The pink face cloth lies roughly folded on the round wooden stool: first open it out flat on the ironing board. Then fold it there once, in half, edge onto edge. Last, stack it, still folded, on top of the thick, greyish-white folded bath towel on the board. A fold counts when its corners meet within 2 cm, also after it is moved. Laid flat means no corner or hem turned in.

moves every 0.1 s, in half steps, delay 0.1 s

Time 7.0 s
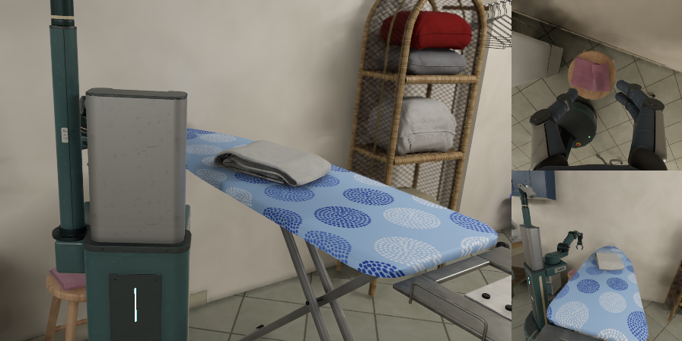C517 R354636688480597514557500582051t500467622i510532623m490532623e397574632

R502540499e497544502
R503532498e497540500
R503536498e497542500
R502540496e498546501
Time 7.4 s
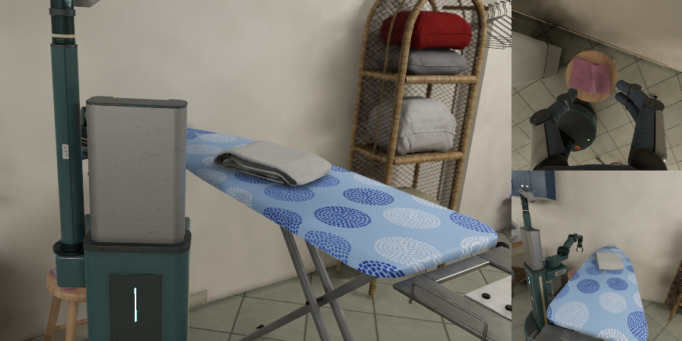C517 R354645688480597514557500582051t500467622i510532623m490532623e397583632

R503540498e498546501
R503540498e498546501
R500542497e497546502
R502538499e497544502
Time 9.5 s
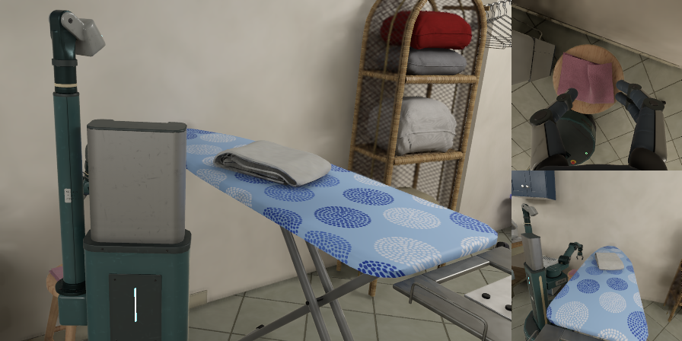C517 R358676688479597514556500583051t500467622i510532623m490532623e400605633

R538600496502498503500
R538602496502500503500
R537600499502500503500
R536596498504498505500
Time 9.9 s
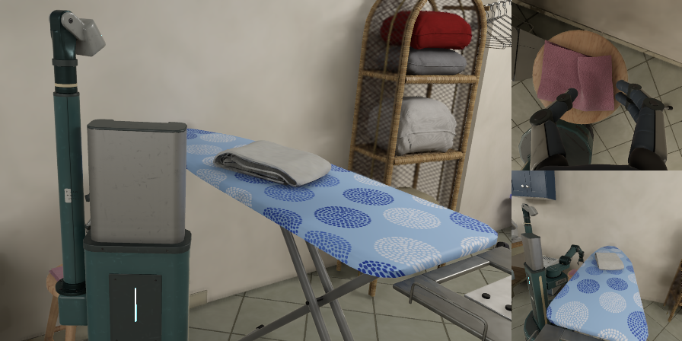C517 R367701688477596515556500583051t500467622i510532623m490532623e404615639

R530586497
R526574498
R517556499501500502500
R510540500
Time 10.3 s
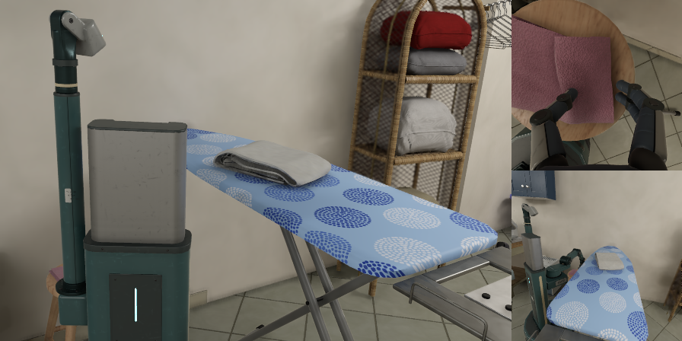C517 R373720688475595516555500584051t500467622i510532623m490532623e407627641

R506532498501500502500
R503530498
R502528499
R500524497
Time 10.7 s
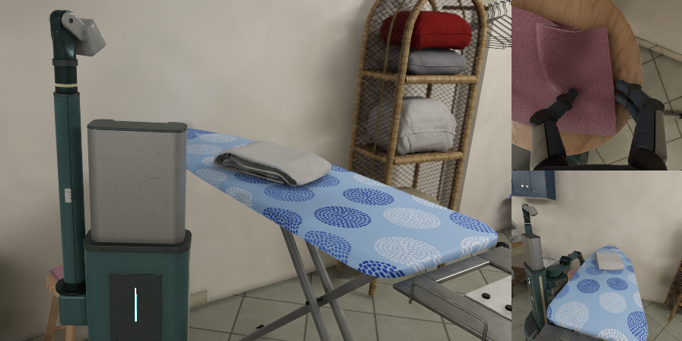C517 R373727688474595517555500584051t500467622i510532623m490532623e407633642

R502518496
R502518496t500500501
hold
hold
R502510496t500505501i500495500m500495501
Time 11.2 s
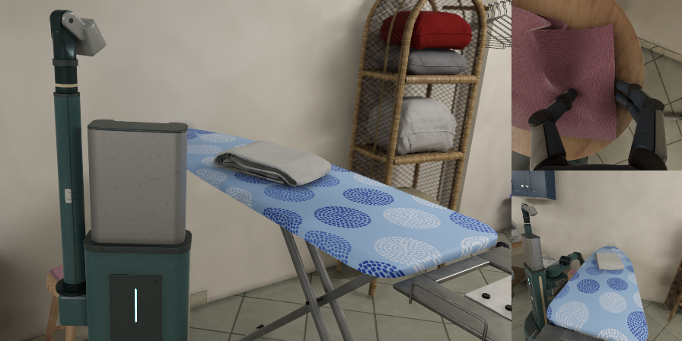C517 R373727688473595517555501584051t500467622i510532623m490532622e407634642

R502502496
R500502497i500495500
Rt500505500i500495500m500495500
Ri500495500m500495500
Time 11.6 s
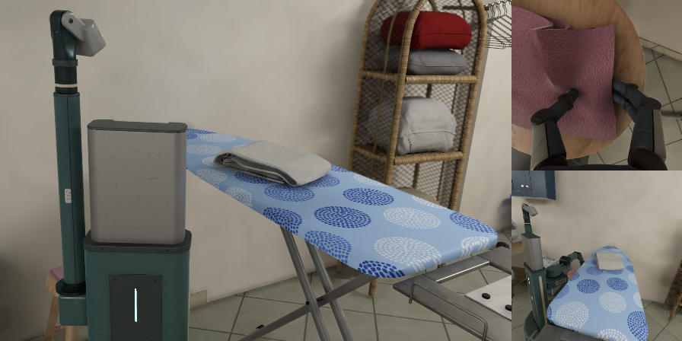C517 R373727688474595516555501584044t500468622i510527623m490528623e407633642

Rt500502500i500495500m500495500
Rt500501500i500495500m500495500
Ri500495500m500495500
Rt500501500i500495500m500495500
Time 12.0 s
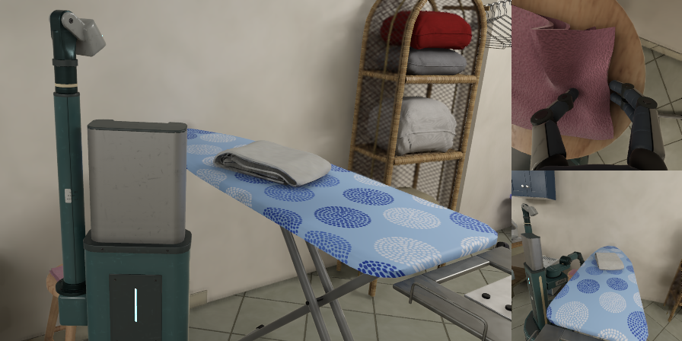C517 R373727688474595516555501584041t500468622i510523623m490524623e407633642

Rt500501500i500494500m500495500
Rt500501500i500494500m500494500
Rt500501500i500494499
Rt500501500i500493499m500494499
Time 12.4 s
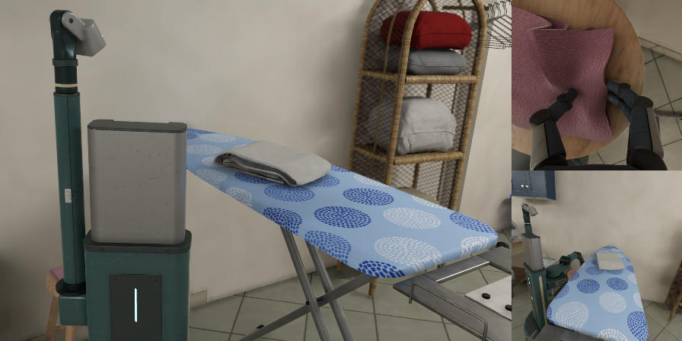C517 R373727688474595516555501584039t500466622i510519624m490521624e407633642

Rt500501500i500493499m500494499
Rt500501500m500494499
Ri500493500m500494500
Rt500501500i500493499
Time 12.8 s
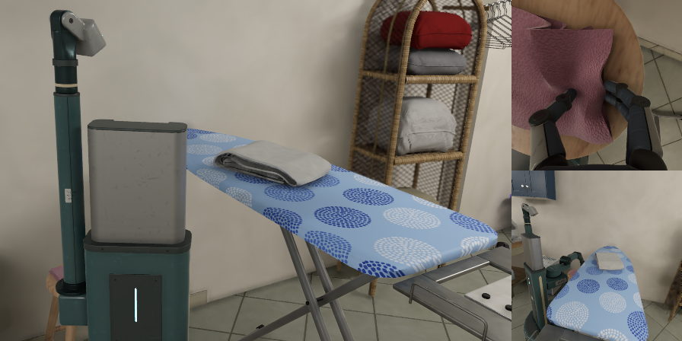C517 R373727688474595516555501584036t500466622i510516624m490516623e407633642

Ri500492499m500494500
Rt500501500i500491498m500493499
Rt500501500m500493499
R501504494t500501500i500497498m500493499
Ri500499499m500494499
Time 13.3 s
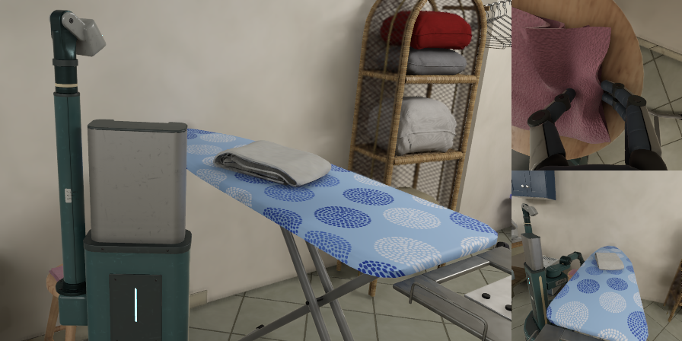C517 R373727688474595517555500584033t500464622i510511624m490512624e407633642

Rm500494500
Rm500494500
R502502496m500494500
Rt500501501m500493499
R500502497m500492499
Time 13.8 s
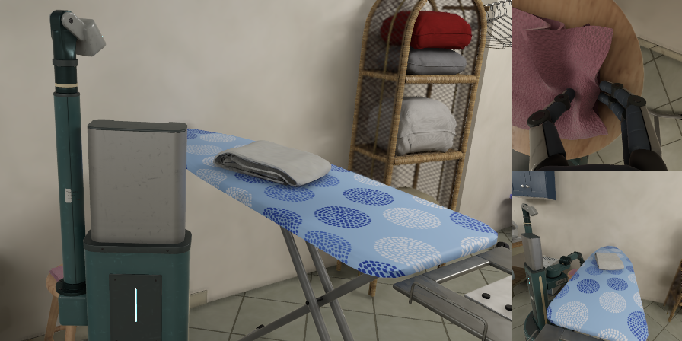C517 R373727688474595517555500584030t500464622i510510623m490507624e407633642

Rt500503500i500499499m500496498
Rt500517497i500489495m500488493
R502502496t500530492i500480490m500480487
Rt500536488i500477488m500476485
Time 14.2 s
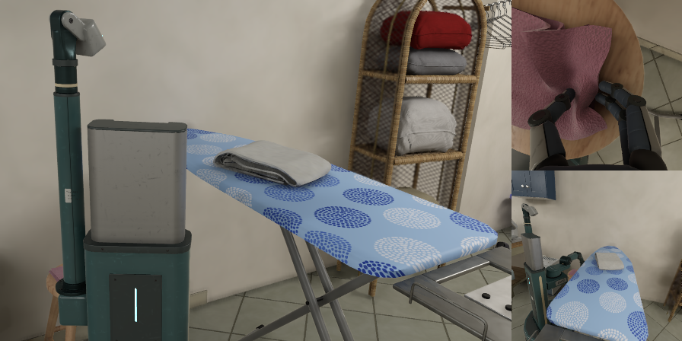C517 R373727688474595516555501584018t500470621i510505621m490500621e407633642

Rt500528489i500481491m500479488
Rt500523490i500485493
Rt500524489i500484492
Ri500484491
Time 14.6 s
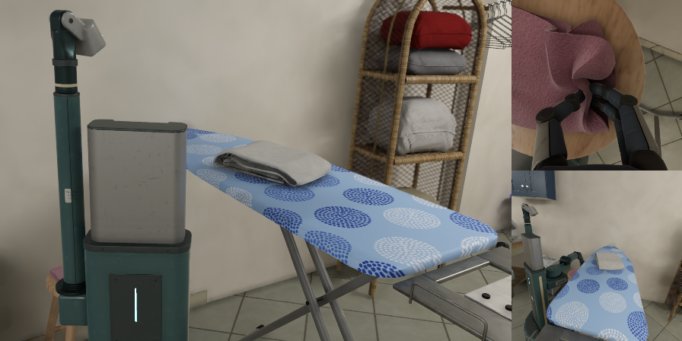C517 R374727688474595517555500584000t500480620i510495619m490493619e407633642

Rt500526488
Ri500484490
R499494496
R497480492
R494460489t500525488
R492436483t500520492i500489494m500487492
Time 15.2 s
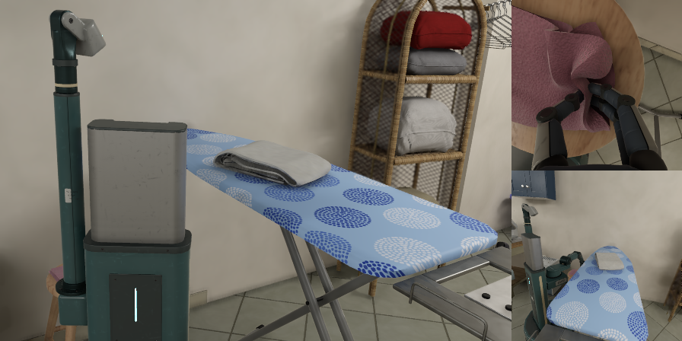C517 R373725687474595517555500584000t500480620i510495619m490493620e407628641

R489420479t500513496i500493497m500492496
R485414474t500511497i500495498m500493497
R482412471t500515495i500492496m500491495
R482412466t500520492i500489494m500488492
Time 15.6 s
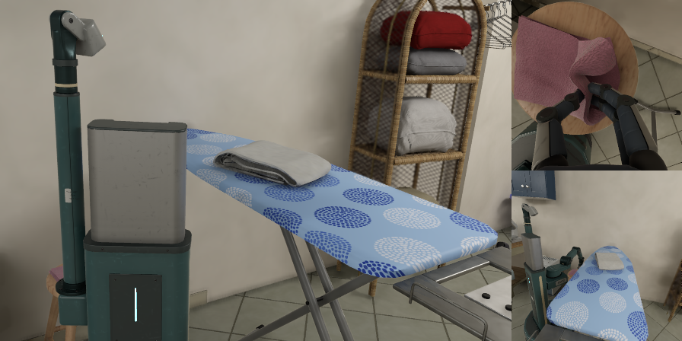C517 R370707682474595517555500584001t500479621i510495620m490494621e406610637

R480414465t500523490i500487492m500486490
R479414463t500525488i500485490m500484488
R480416465t500528486i500483489m500482487
R480418467
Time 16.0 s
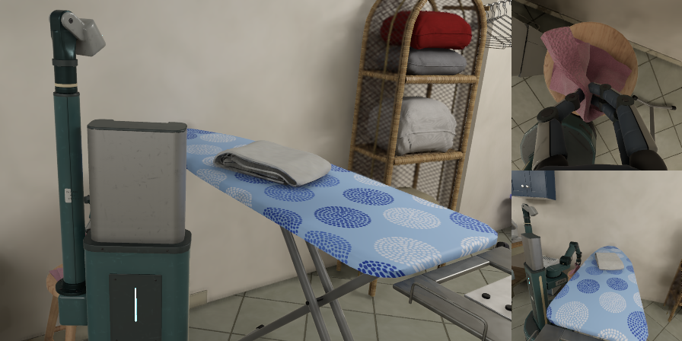C517 R365688675474595517555500584000t500480621i510495620m490494620e405595628

R482428471
R489448479
R492466486
hold
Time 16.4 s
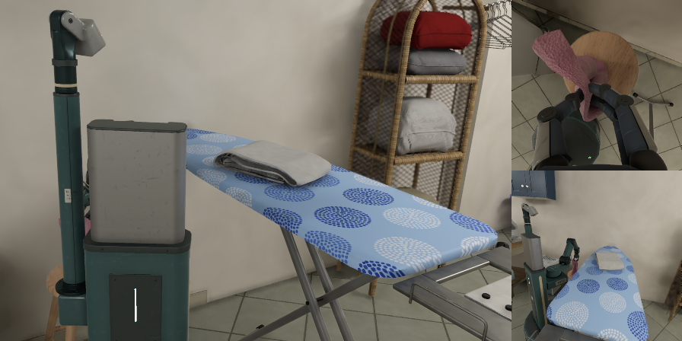C517 R362676670474595517555500584000t500480621i510495620m490494620e405588622

R500496497
Rt500527487i500484489m500483488
Rt500521491i500488493m500487491
Rt500515495i500492496m500491495
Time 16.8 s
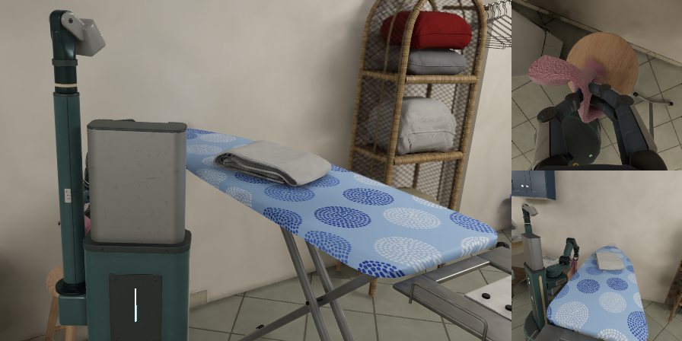C517 R361674669474595517555500584000t500480621i510495620m490494620e405588621

Rt500511497i500495498m500494497
hold
R500498500t500512496m500493496
Ri500494497
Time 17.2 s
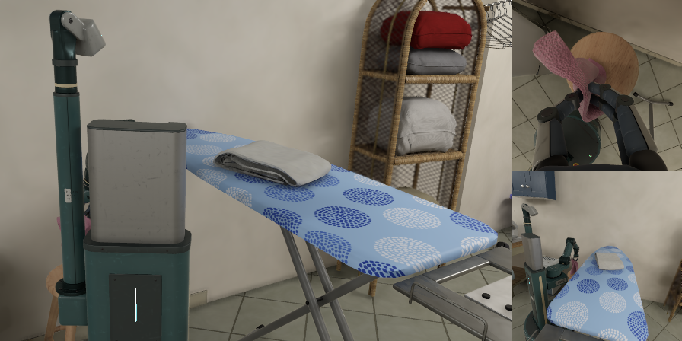C517 R361674669474595517555500584001t500479622i510495620m490494621e405588622

hold
hold
hold
hold
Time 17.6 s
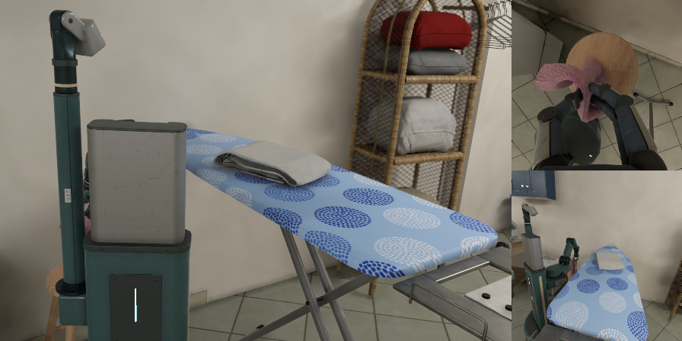C517 R361674669474595517555500584001t500479622i510495620m490494621e405588622

hold
hold
hold
hold
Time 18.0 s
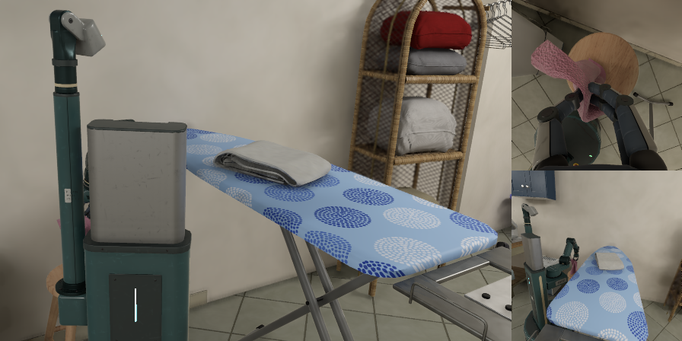C517 R361674669474595517555500584001t500479622i510495620m490494621e405588622

hold
hold
hold
hold
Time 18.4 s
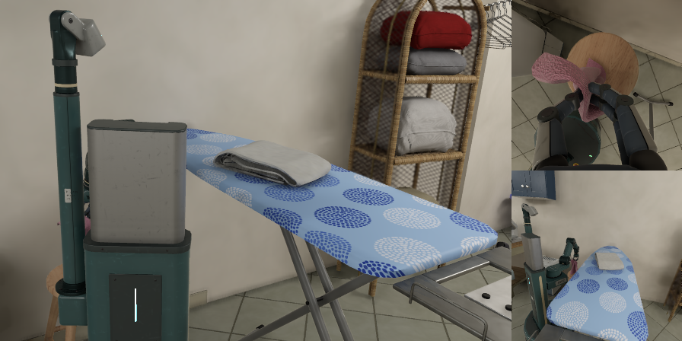C517 R361674669474595517555500584001t500479622i510495620m490494621e405588622

hold
hold
hold
hold
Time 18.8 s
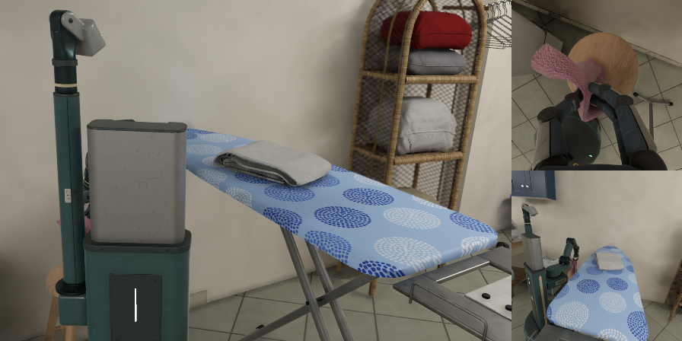C517 R361674669474595517555500584001t500479622i510495620m490494621e405588622

hold
hold
hold
hold
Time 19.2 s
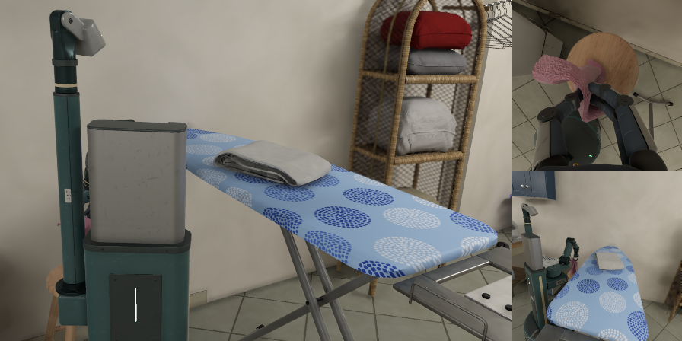C517 R361674669474595517555500584001t500479622i510495620m490494621e405588622

hold
hold
hold
hold
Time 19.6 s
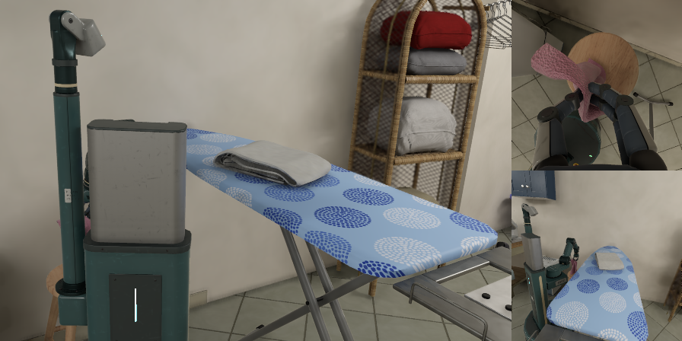C517 R361674669474595517555500584001t500479622i510495620m490494621e405588622

hold
hold
hold
hold
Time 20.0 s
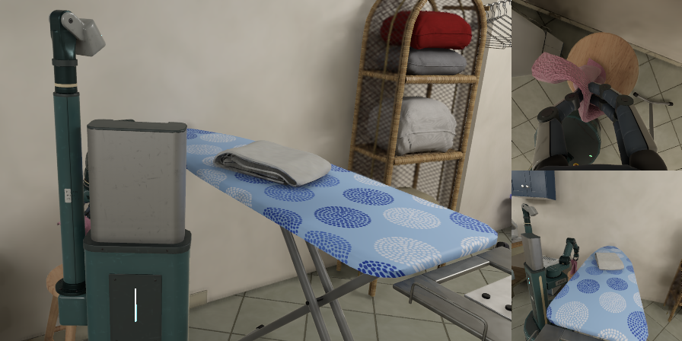C517 R361674669474595517555500584001t500479622i510495620m490494621e405588622

hold
hold
hold
hold
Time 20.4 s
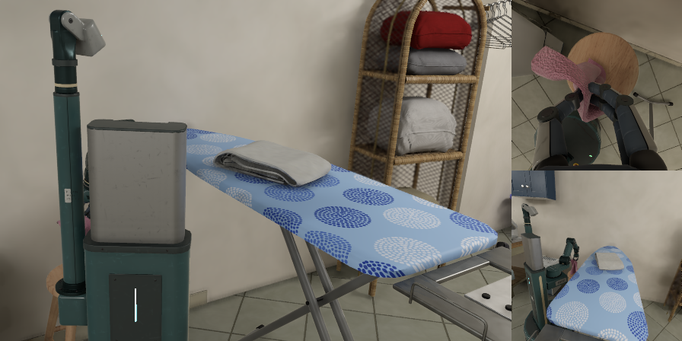C517 R361674669474595517555500584001t500479622i510495620m490494621e405588622

hold
hold
hold
hold
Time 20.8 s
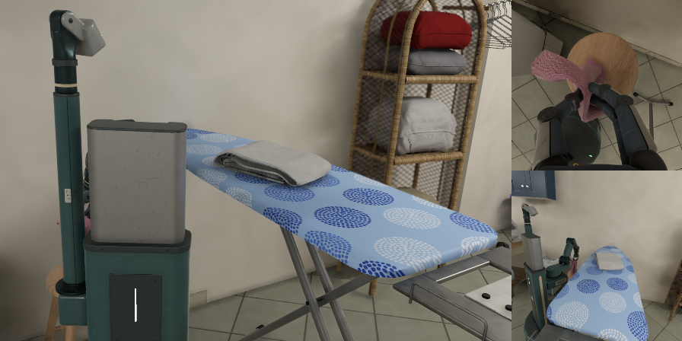C517 R361674669474595517555500584001t500479622i510495620m490494621e405588622

hold
R502494499
R502486499e504494502
R502478499e504484502
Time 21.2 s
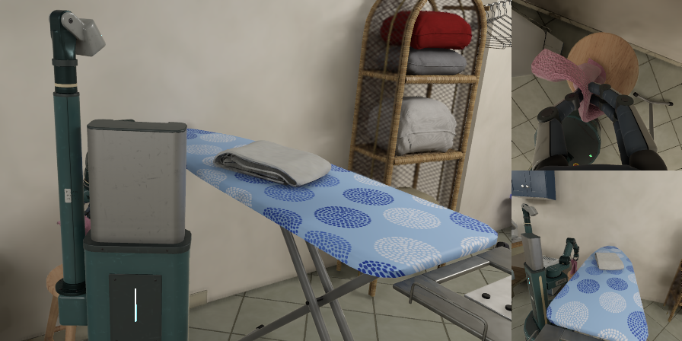C517 R361673669474595517555500584001t500479622i510495620m490494621e406587622

R504474499e500476503
R503468498e498470501
R502460499e498464501
R502454499e500460500
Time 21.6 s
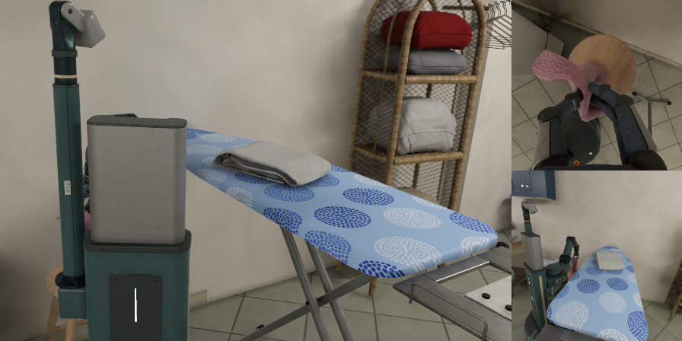C517 R361668669474595517555500584001t500479622i510495620m490494621e406582622

R502448499e500458497
R502454499e499460498
R502458499e498462501
R502460499e498462501
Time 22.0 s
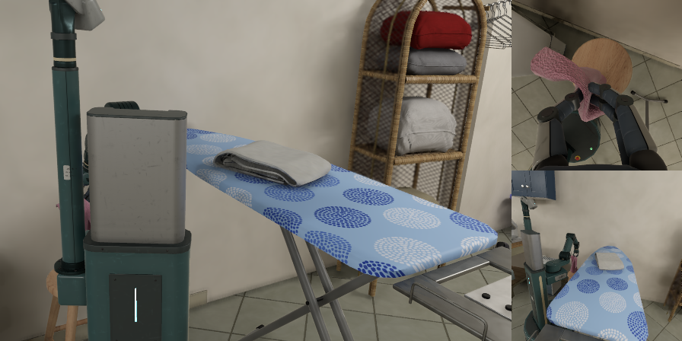C517 R361657669474595517555500584001t500479622i510495620m490494621e406571621

R503460498e498462501
R502458496e498462501
R500456497e498462501
R502460499e498462501
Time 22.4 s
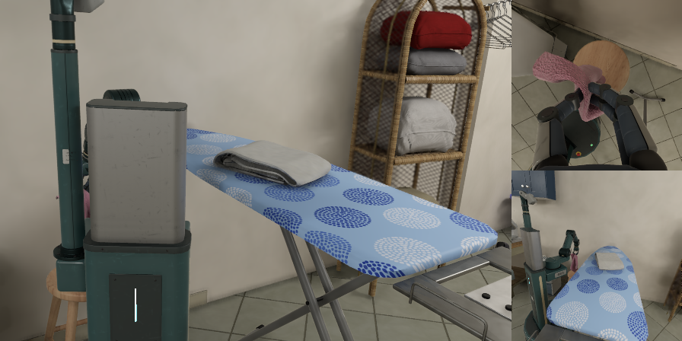C517 R361647669474595517555500584001t500479622i510495620m490494621e406562621

R502460499e498462501
R502458499e498462501
R502460499e498462501
R503458498e498460501
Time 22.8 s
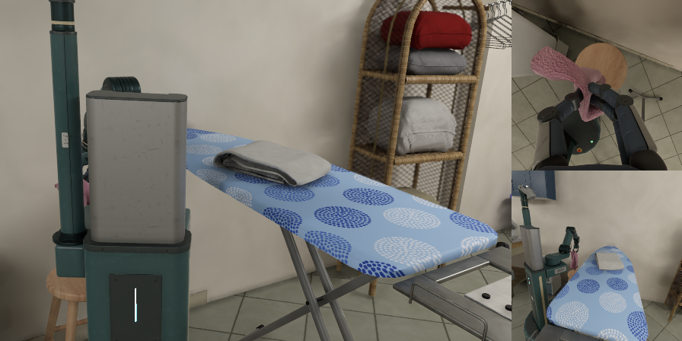C517 R361639669474595517555500584001t500479622i510495620m490494621e406553621

R503458498e498460501
R502456499e498460501
R502456499e498460501
R502456499e498460501
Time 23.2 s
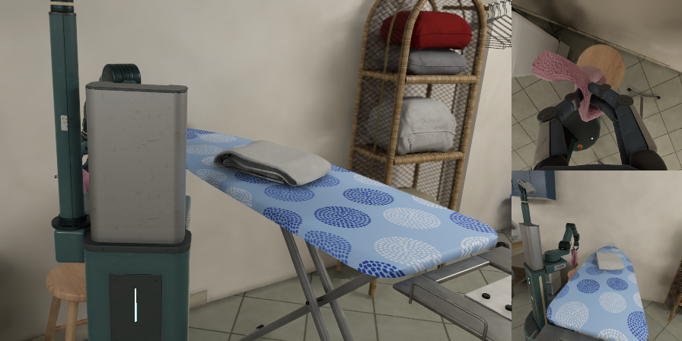C517 R361631669474595517555500584001t500479622i510495620m490494621e406546621

R503458498e498460501
R503456498e498460501
R502456499e498460501
R502456499e498460501
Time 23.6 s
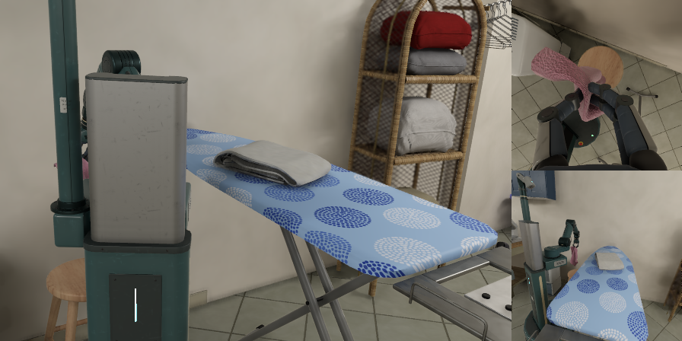C517 R361621669474595517555500584001t500479622i510495620m490494621e407537621

R502456499e497460500
R503458498e497462500
R502462496e498464501
R502458499e498462501
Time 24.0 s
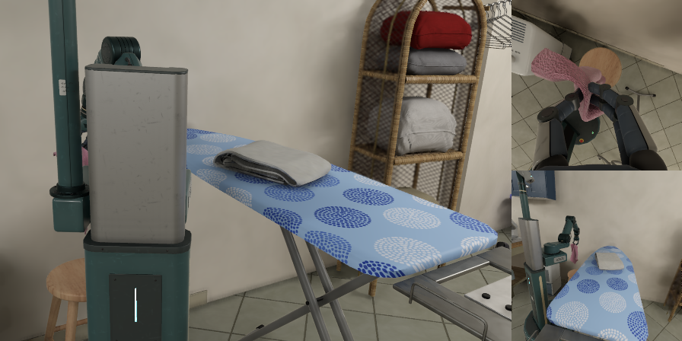C517 R361611669474595517555500584001t500479622i510495620m490494621e406526621

R502456499e498462501
R503460498e498462501
R503460498e498462501
R502460499e498462501
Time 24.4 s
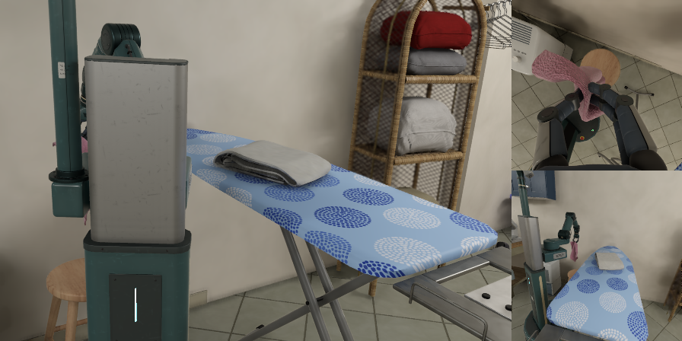C517 R361604669474595517555500584001t500479622i510495620m490494621e406519621

R502458499e498462501
R503458498e498462501
R503458498e498462501
R502460499e497462502
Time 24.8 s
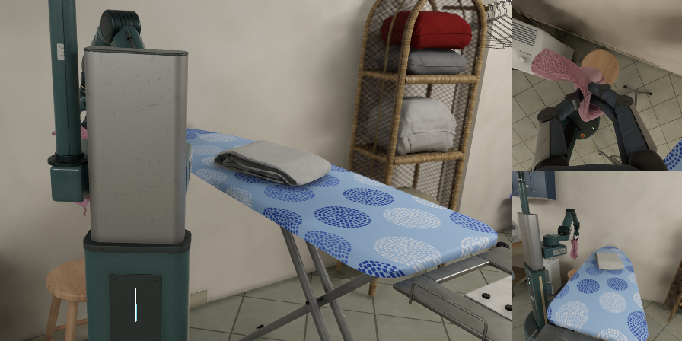C517 R361594669474595517555500584001t500479622i510495620m490494621e407508621

R502466499e495464504
R502474496e495470504
R502480496e497480502
R503486498
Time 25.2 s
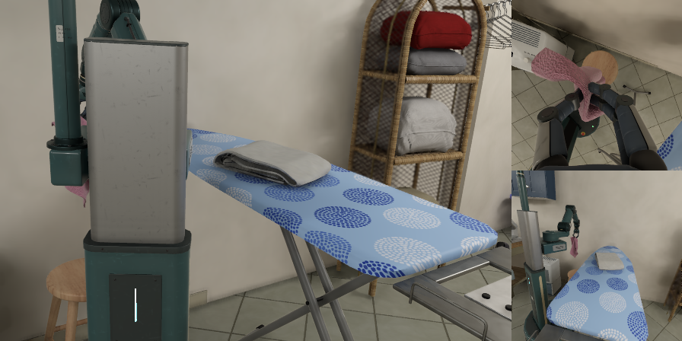C517 R361587669474595517555500584001t500479622i510495620m490494621e406501622

hold
hold
hold
hold
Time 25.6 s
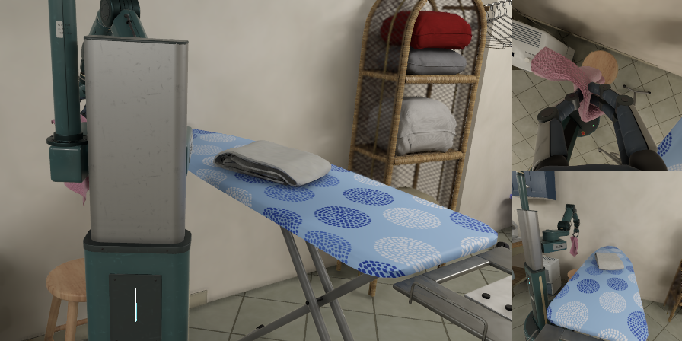C517 R361586669474595517555500584001t500479622i510495620m490494621e406501622

hold
hold
hold
R512486499500496500500
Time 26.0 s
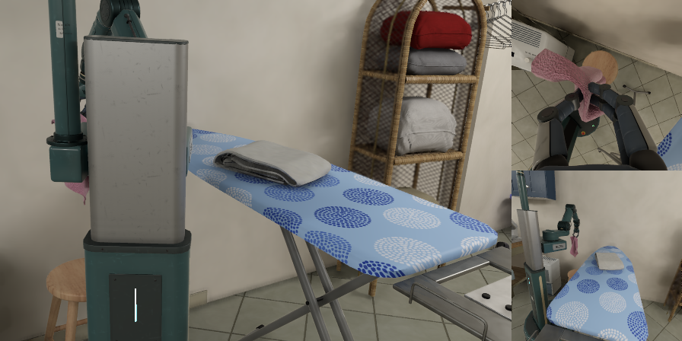C517 R361586669474595517555500584001t500479622i510495620m490494621e406501622

R524470499500492500500
R540452497500488500500
R555436496500484500500
R566422497499482498500
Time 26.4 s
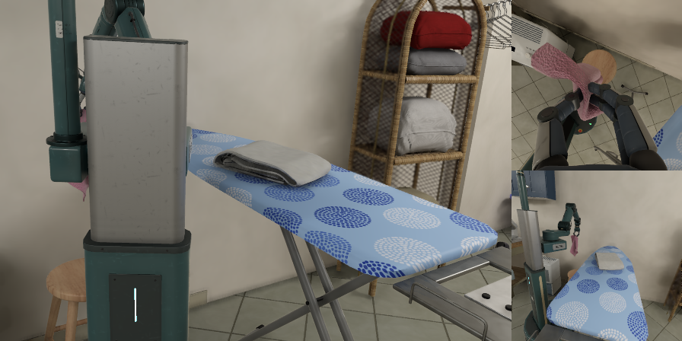C517 R367579669473595515549500587001t500479622i510495620m490494621e414496619

R572414498499480498500t500514495i500493496m500492495
R573412497499478498500t500517493i500490494m500490493
R573414497499478498500t500521492i500488493m500487492
R576416494500478500500t500523489i500486491m500485490
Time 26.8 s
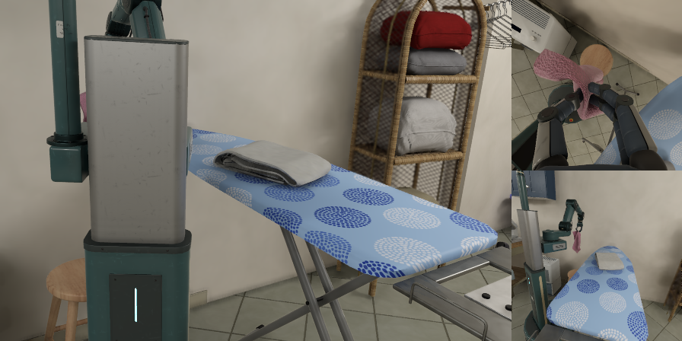C517 R380563669472595511536500593001t500479621i510495620m490494621e424491615

R579420492500478500500t500526487i500484489m500483488
R587426488499476498500t500528485i500482487m500482486
R592434485499476498500
R595442480500478500500
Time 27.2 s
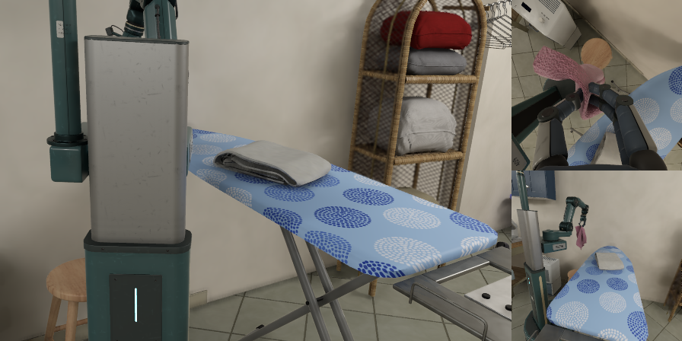C517 R400543667471596505517500598000t500480621i510495620m490494620e438487608

R598448477500478500500m500482487
R600450476499476498500
R600452476499476498500
R598452477497476500500
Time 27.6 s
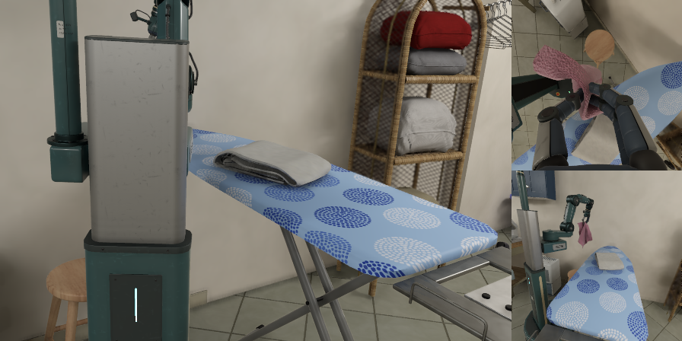C517 R422532662471596501500499600000t500480621i510495620m490494620e448486605

R600452476498476501500
R601458470500476500500
R603464466499474498500
R602472462499472498500
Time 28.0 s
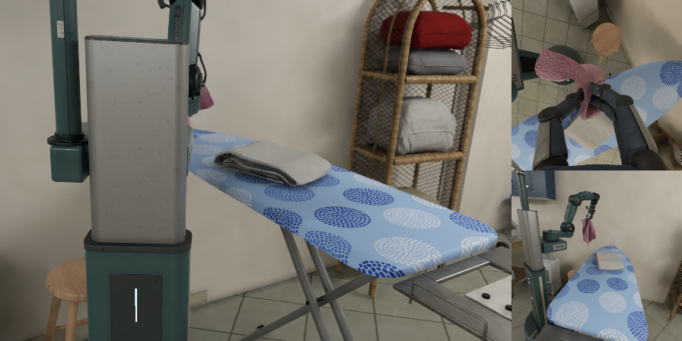C517 R441523657470595496484500599000t500480621i510495620m490494620e455486604

R601480457500470500500
R588486457500472500500
R550494474500484500500
R514498489t500526487i500484489m500484488
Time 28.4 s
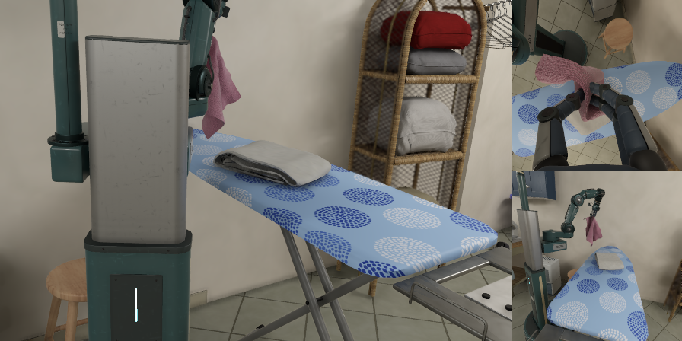C517 R464518648472595489462499593000t500480621i510495620m490494620e465487603

Rt500523489i500486491m500486490
Rt500517494i500490495m500490494
Rt500511496i500494497m500494496
hold
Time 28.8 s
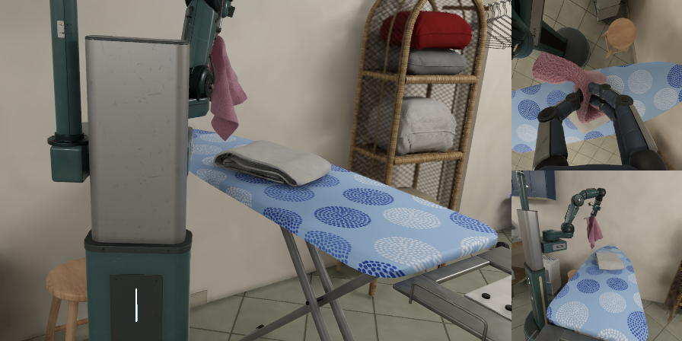C517 R465518647472595489461500592000t500480621i510495620m490494621e465487603

Rm500493496
hold
hold
hold
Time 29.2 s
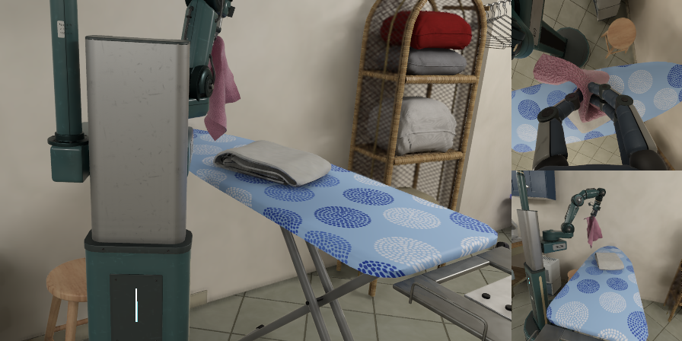C517 R465518647472595489461500592001t500479621i510495620m490495621e465487603

hold
R499498496
hold
hold
